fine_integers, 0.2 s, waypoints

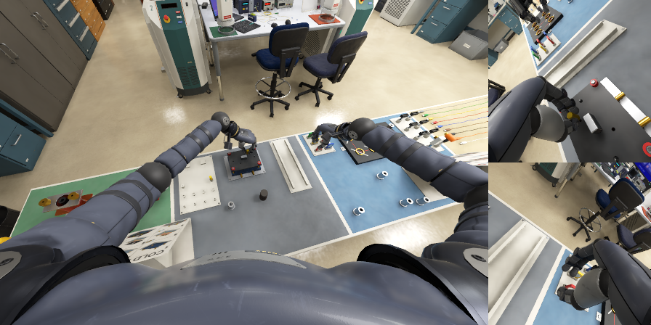R 575 -337 152, 0 0 -100, 97 24 0, 25, tips 15 27 125, 24 67 126, 6 66 125, -10 40 66, -22 39 60. L 577 -18 91, 1 0 -100, -13 99 0, 4, tips 15 -38 124, 23 -57 126, 6 -56 125, -10 -42 58, -22 -41 53. Base. Head 0 59. Camera 118 -1 736, 52 0 -85, -1 -100 0
57529,-33717,15207,19281,24754,11,2452,1498,2697,12469,2377,6685,12591,599,6613,12531,-1006,4001,6588,-2162,3873,5962,57730,-1835,9121,-2051,31297,-39,365,1501,-3780,12378,2334,-5656,12550,598,-5636,12485,-1006,-4215,5781,-2189,-4120,5254,0,0,0,-57,10233

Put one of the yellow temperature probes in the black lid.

57575,-33722,15191,19284,24757,9,2504,1527,2654,12466,2375,6690,12590,595,6586,12522,-1012,3999,6541,-2140,3870,5966,57744,-1746,9404,-2052,31320,4,0,1508,-4355,12196,2289,-5420,12492,642,-5396,12371,-996,-4227,5782,-2157,-4124,5245,-2,3,-3,-59,10228
